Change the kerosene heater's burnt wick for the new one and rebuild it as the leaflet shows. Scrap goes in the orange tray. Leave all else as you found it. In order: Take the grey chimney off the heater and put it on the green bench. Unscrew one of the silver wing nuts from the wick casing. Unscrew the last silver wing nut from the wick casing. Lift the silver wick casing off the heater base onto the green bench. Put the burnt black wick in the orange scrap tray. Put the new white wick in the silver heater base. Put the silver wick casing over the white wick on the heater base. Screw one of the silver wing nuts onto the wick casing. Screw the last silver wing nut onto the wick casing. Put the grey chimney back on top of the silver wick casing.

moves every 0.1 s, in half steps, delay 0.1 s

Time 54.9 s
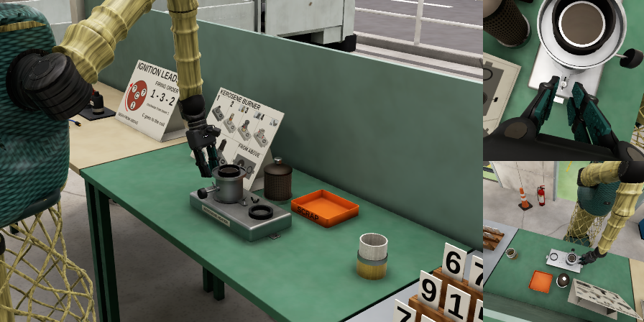C522 R473697728525595481422508438026e451527706

R502500501
R502500501
hold
hold
R506516494500494500486
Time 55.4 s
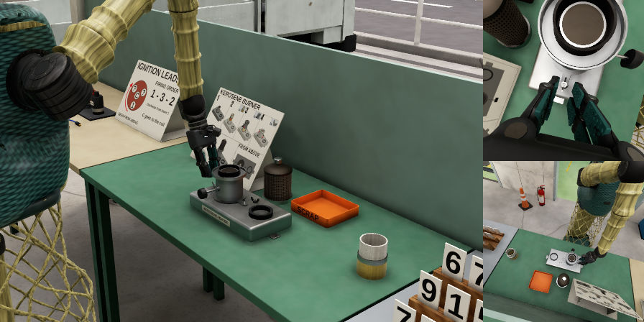C522 R474697728525595481422508438026e451527706

R513534488502488501500e496524518
R513540488502490501500e497530522
R511532493e495526520
R505518498e496516511
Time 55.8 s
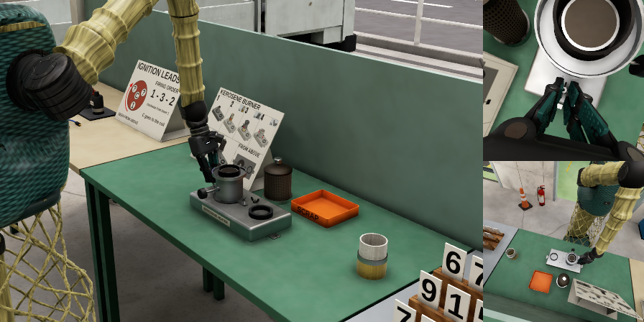C522 R476704726525595483425508434012e451532710

Re499506504
R500498500
hold
R500500500498492499500
